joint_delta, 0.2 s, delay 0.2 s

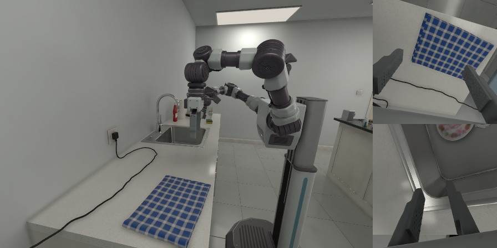R joints 119 45 -113 107 -61 10 -20, 560 -204 1018, 29 24 -93, -6 -96 -27, 36. L joints -24 146 25 84 -84 50 112, 466 404 1188, 0 0 -100, 0 100 0, 104. Torso joints 693. Camera 367 1038 1387, 20 -94 -26, -98 -21 1

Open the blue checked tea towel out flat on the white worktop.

R576411495607428510551500 L500502499497499503497500 T498
